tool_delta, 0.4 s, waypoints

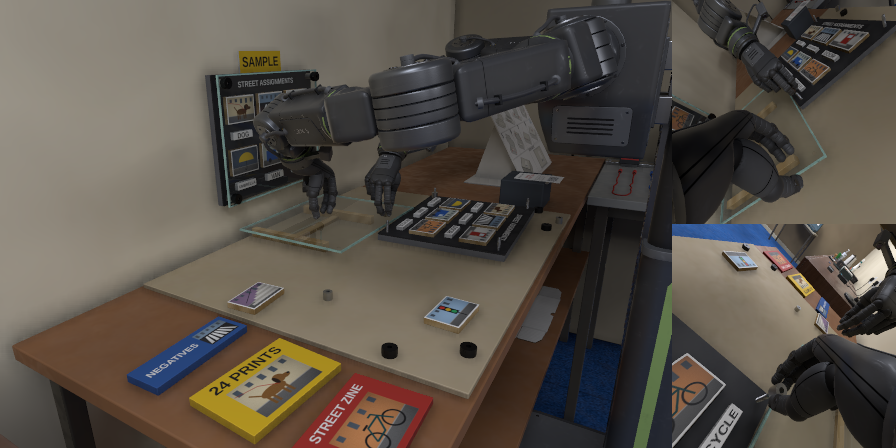R 105 315 1011, 0 100 0, -47 0 -88, 9, tips 11 27 104, 19 48 104, 5 50 105, -9 36 47, -18 35 43. L -33 272 878, 0 100 0, -47 0 -88, 23, tips 13 -21 104, 20 -57 105, 5 -57 105, -9 -34 56, -18 -33 50. Base. Camera 394, -1 32 95, 100 2 0

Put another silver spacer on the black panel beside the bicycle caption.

R502497513500500500491t501508497i500498499m500494497r500499500l501499501 L500500500500500500499t500500500i500500500m500500500l500500499 B500500500
